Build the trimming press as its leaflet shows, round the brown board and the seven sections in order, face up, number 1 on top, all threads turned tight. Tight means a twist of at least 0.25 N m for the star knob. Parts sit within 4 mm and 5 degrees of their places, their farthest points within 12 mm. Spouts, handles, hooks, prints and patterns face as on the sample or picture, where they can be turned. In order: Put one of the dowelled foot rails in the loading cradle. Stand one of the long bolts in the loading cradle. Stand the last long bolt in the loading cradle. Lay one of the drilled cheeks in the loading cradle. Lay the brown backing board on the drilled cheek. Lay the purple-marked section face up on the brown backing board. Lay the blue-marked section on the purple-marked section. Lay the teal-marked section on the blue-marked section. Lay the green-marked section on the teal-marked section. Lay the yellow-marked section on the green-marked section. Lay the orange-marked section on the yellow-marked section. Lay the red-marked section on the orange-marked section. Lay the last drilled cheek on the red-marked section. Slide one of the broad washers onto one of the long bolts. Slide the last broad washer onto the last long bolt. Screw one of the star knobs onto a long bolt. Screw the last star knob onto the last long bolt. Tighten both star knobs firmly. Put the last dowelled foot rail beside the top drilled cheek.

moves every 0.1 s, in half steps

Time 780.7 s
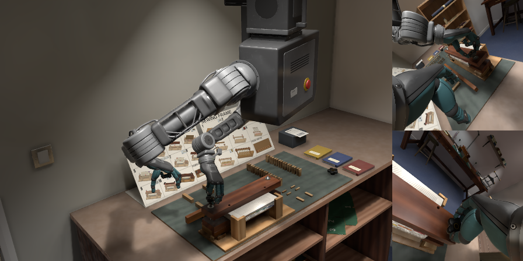C523 R502723603480597483548495413034t515522624i524571625m506571625r490543556e553664698 L456716618501600500405501470086t515504624i523403626m506402625r490460566e452631536

R496504498
R494504495
R494504495
R494504497507500495500
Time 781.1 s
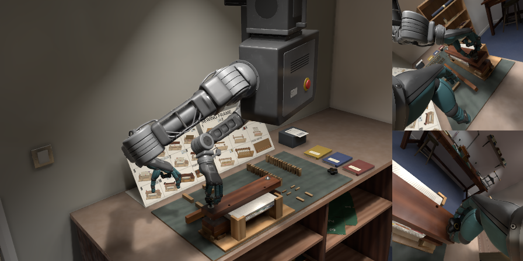C523 R501723602481597484548495413034t515522624i524570625m506571625r490543556e552664696 L456716618501600500405501470086t515504624i523403626m506402625r490460566e452631536

R494504497512500487500e472488485
R494502495514500481500
R494504497516500480500
R496504496516500480500
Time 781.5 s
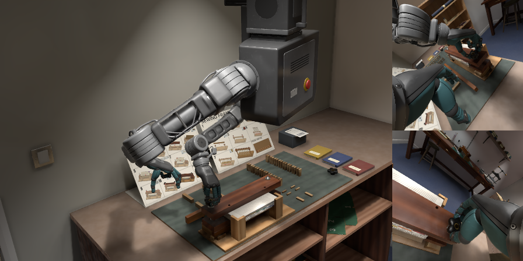C523 R500724601491599493548498412033t515522624i524570625m506571625r490543556e546662692 L456716618501600500405501470086t515504624i523403626m506402625r490460566e452631536

R496504498512500483500
R498504500507500489500
hold
hold
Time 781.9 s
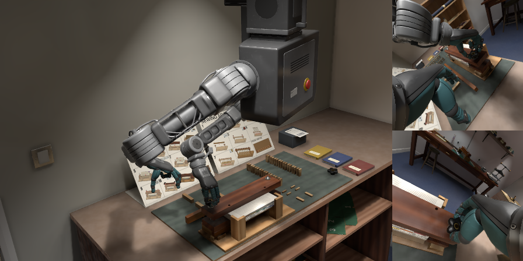C523 R500724601500600499548499412033t515522624i524570625m506571625r490543556e542660688 L456716618500600500405500470086t515504624i523403626m506402625r490460566e452631536

hold
R500502500500524500500
R500502500500550500500
R502504502500580502500
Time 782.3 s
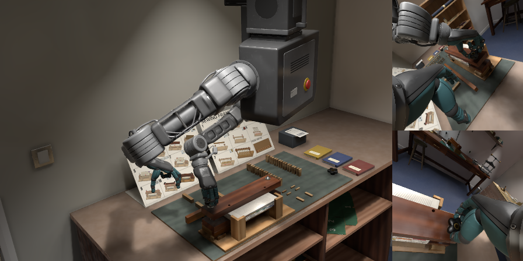C523 R500724601500600499533499406033t515522624i524570625m506571625r490543556e546662690 L456716618501600500405501470086t515504624i523403626m506402625r490460566e452631536

R500504500500600502500
R500504500500610500500t504520495m500490497
R500502500500610500500
R500502502500610502500e613558461
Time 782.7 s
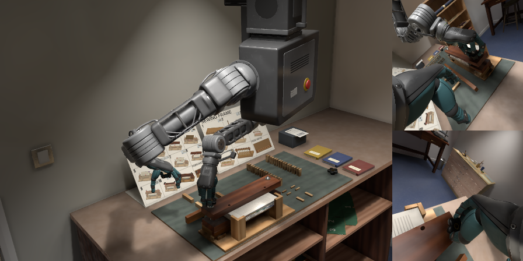C523 R499724601499600501454500411033t515522624i524570625m506571625r490543556e562670694 L456716618501600500405501470086t515504624i523403626m506402625r490460566e452631536

R500502502500610502500
R500502502500602502500
R500502502500582502500
R500502502502556502500
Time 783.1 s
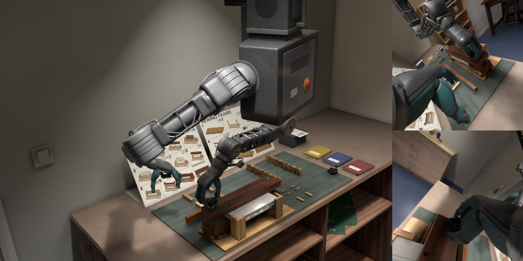C523 R499724601499600501410500456033t515522624i524570625m506571625r490543556e582679680 L456716618501600500405501470086t515504624i523403626m506402625r490460566e452631536

hold
hold
R500502502500502500500
hold
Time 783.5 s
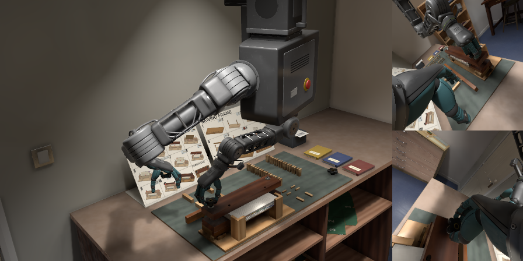C523 R499724601499600501407500462033t516522624i524570625m506571625r490543556e585680676 L456716618501600500405501470086t515504624i523403626m506402625r490460566e452631536

hold
Rt501511498i499494499m500495499
Rt499500500i500499500m500499500
Rt500498500i500502500m500502500
Rt500496500i500504500m500504500
Rt500490500i500512500m500511500r500499502
Rt500488500i499513500m501513500r500499505
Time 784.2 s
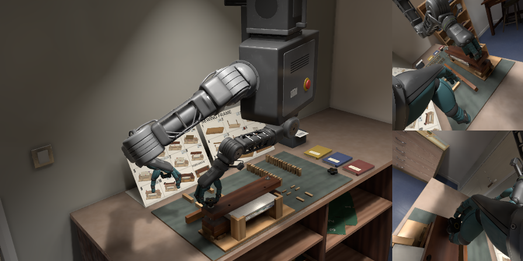C523 R499724601499600501407500463041t515518624i525574625m506574625r490543556e585680676 L456716618501600500405501470086t515504624i523403626m506402625r490460566e452631536

Rt500492500i499508500m501508500r500499505
Rt500498500i499502500m500502500r500499505
Ri500499500m500499500r500499505
Rr500499504
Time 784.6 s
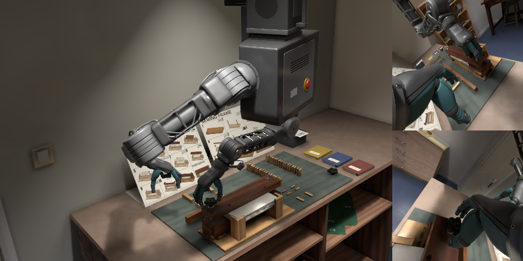C523 R499724602499600501407500463059t515510624i524584626m506584625r490541564e585680676 L456716618501600500405501470086t515504624i523403626m506402625r490460566e452631536

hold
hold
R491500495
R485502490
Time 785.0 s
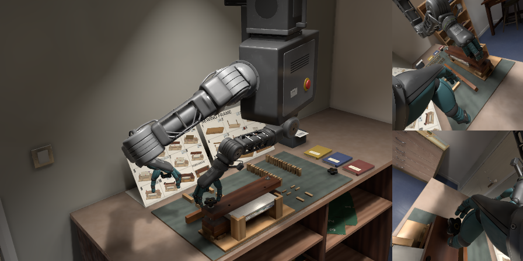C523 R498724601499600502407500463059t515510624i524584626m506584625r490541566e585680676 L456716618501600500405501470086t515504624i523403626m506402625r490460566e452631536

R490500483500496500500
R501500476500494500500
R498500464500490500500
R489500452500488500500t501502500
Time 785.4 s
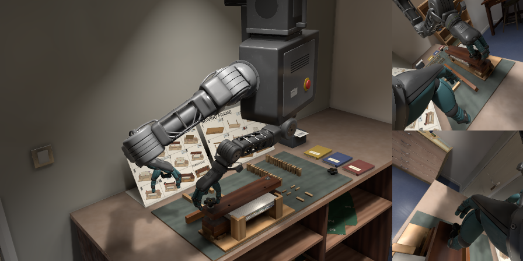C523 R497724597499600502409500459061t514507624i524583626m506584625r490541566e582679673 L456716618501600500405501470086t515504624i523403626m506402625r490460566e452631536

R473498457500486502500t502504500e456492481
R461500469498488500500e440488497
R453500493500488500500t501505500e429482518
R453500509500486500500t499505500e432478532
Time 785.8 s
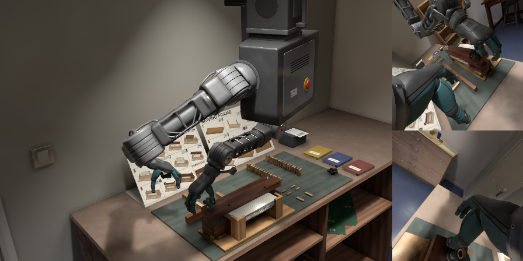C523 R491724590499600501413500451060t517508624i524583626m506584625r490541566e571677671 L456716618500600500405500470086t515504624i523403626m506402625r490460566e452631536

R463500528500486500500t498505500e451480541
R475502541500486500500
R494502550500486500500t496501500
R510502550500486500500t495499500
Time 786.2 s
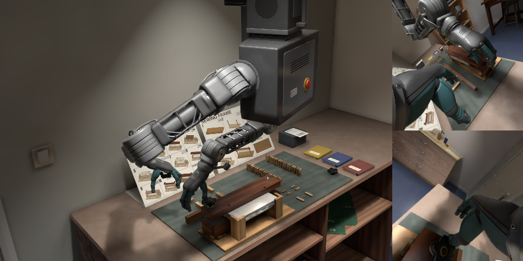C523 R485724596498600501418499442053t518515624i524583626m506584625r490541566e564674680 L456716618500600500405500470086t515504624i523403626m506402625r490460566e452631536

R532504540500486500500t495497500
R545504527500486500500t497494500
R553504508500486498500t499492500
R554502488500486498500t501492500
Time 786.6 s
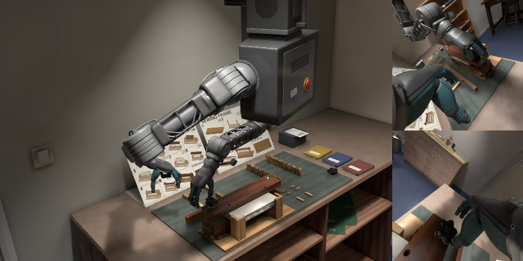C523 R494724601498600501425500434056t511512624i524583626m506584625r490541566e568674688 L456716618501600500405501470086t515504624i523403626m506402625r490460566e452631536

R544502467500486500500t503493500
R531502455500486500500t504496501
R510500449500488500500t506499501
R494500449500488500500t506501501
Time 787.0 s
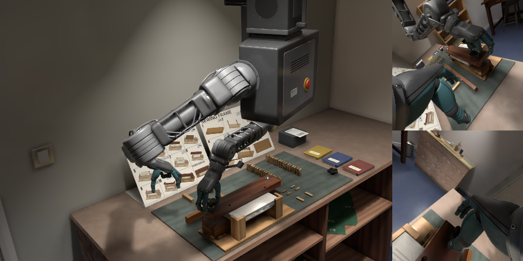C523 R499725593498600501432500427064t513504624i524583626m506584625r490541566e568675685 L456716618501600500405501470086t515504624i523403626m506402625r490460566e452631536

R475500457498486500500t505504500
R461498471498486500500t503506500
R455498491500486500500t501507500
R455498509500488500500t498507500
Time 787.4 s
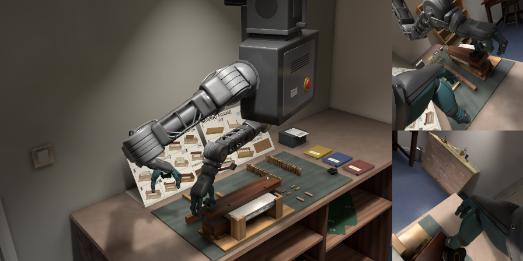C523 R492725587499600501439500420060t520509625i524583626m506584625r490541566e560672680 L456716618500600500405500470086t515504624i523403626m506402625r490460566e452631536

R463500528500488500500t497505500
R473500541500486500500t495503500
R492502549500486500500t494501500
R512504552500486500500t494498500
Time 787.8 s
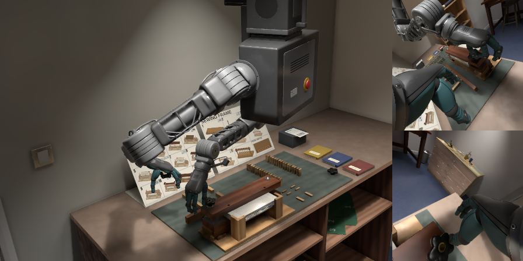C523 R488724594499600500447499415052t516517624i524583626m506584625r490541566e556669685 L456715618500600500405500470086t515504624i523403626m506402625r490460566e452631536

R531504544500486500500t495495500
R545504531502486500500t498493500
R555504510500486500500t501492500
R555504490500486500500t503493500e514502518
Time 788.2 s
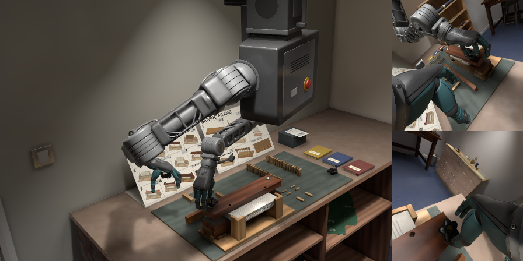C523 R497725599498600500456499410058t510511624i524583626m506584625r490541566e559669693 L456716618501600500405501470086t515504624i523403626m506402625r490460566e452631536

R546502471500486498500t504494500
R531500457500488498500t506497500
R514498449498488500500t506500500
R496500449500486500500t506503500
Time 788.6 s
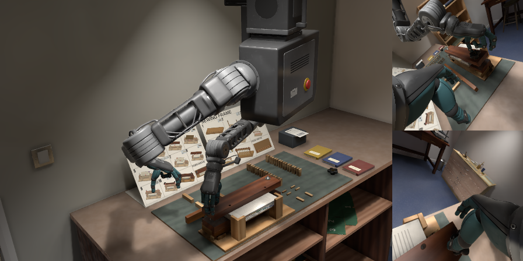C523 R502725592499600500463499407065t514504624i524583626m506584625r490541566e558669691 L456716618501600500405501470086t515504624i523403626m506402625r490460566e452631536

R476498459500486500500t504506500
R461498471500488500500t502508500e470492460
R455500491500488500500t499508500e482496468
R455500507500486500500t497507500e482494482
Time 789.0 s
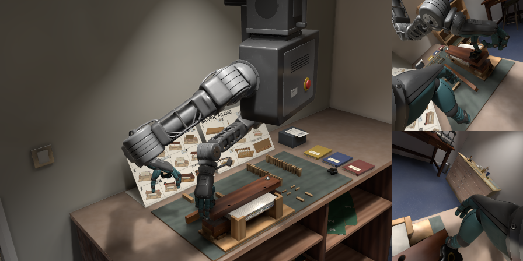C523 R495725586499600500473500404058t520510624i524583626m506584625r490541566e552668683 L456716618501600500405501470086t515504624i523403626m506402625r490460566e452631536

R465502528500486502500t496505500e483488506 L500500500
R475502543500486502500t495502501
R494502552500486500500t495499501
R512502552500486498500t495496500
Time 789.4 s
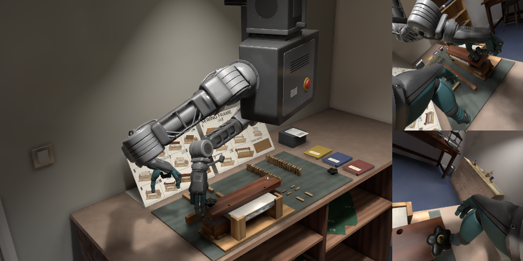C523 R492725593498600499483499401052t514517625i524583626m506584625r490541566e550666686 L456715618500600500405500470086t515504624i523403626m506402625r490460566e452631536

R533502542500486500500t497494500
R547504530500486500500t500492500
R557504509500486498500t502493500
R553502490500486498500t503495500
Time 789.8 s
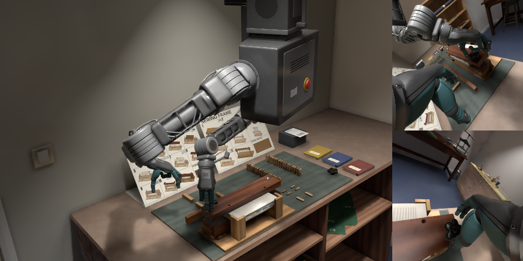C523 R500725598499600499493499400059t510509624i524583626m506584625r490541566e554666693 L456715618501600500405501470086t515504624i523403626m506402625r490460566e452631536

R546500471500486500500t505497500
R533500459500488500500
R514500451500488500500t506502501
R496500451500486500500t504504501e481504452
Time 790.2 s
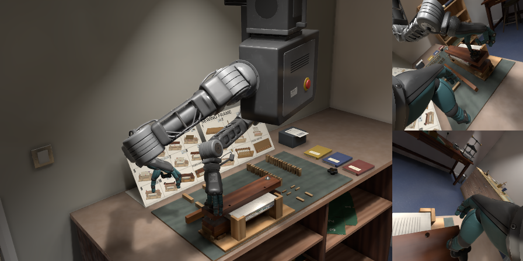C523 R506725590499600500502500400065t517504624i524583626m506584625r490541566e553667689 L456716618501600500405501470086t515504624i523403626m506402625r490460566e452631536

R476500459500486500500t503506500e476500449
R463500472500488500500t499508500
R453500493500488500500t497507500
R452500511500486500500t496505500
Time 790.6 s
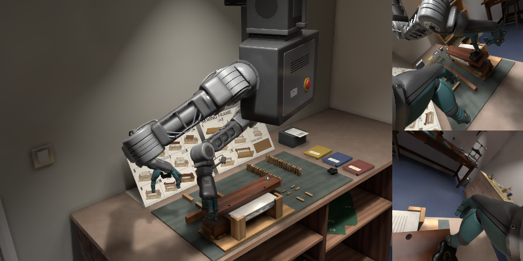C523 R500725585499600499510499401057t520511625i524583626m506584625r490541566e548666681 L456716618501600500405501470086t515504624i523403626m506402625r490460566e452631536

R462500530500486500500t494502500
R475500543500486502500t494499500
R494502552500486500500t495497500
R512502552500486500500t497495500
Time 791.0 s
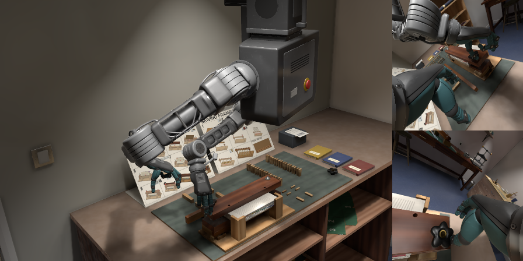C523 R495725594499600499521499402053t512516624i524583626m506584625r490541566e545663683 L456715618500600500405500470086t515504624i523403626m506402625r490460566e452631536

R531502542500486500500t500494500
R545502531500486500500t502494500
R543502513500488500500t504495500
R534502502t505497500
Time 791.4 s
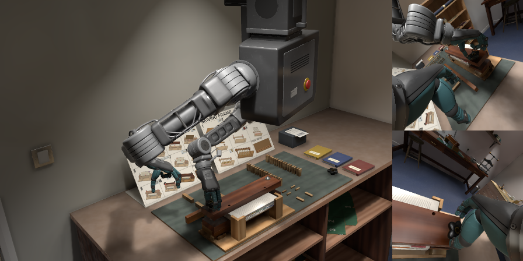C523 R503726599498600499530499405060t511508624i524583626m506584625r490541566e548664690 L456715618501600500405501470086t515504624i523403626m506402625r490460566e452631536

R520500498500496498500t506499500
R511500505
R505500511500500500500t504502500
R503500512t502503500
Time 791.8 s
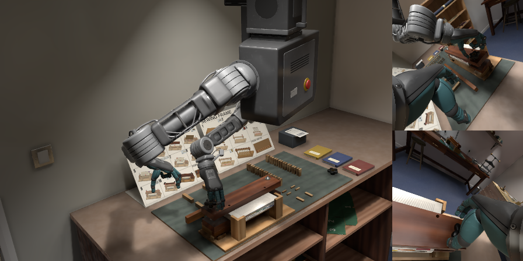C523 R505726600499600499531499405060t517508624i524583626m506584625r490541566e550664691 L456716618501600500405501470086t515504624i523403626m506402625r490460566e452631536

R501500508t500502500
Rt498502500
hold
hold
R500478500t500503500i500499500m500499500
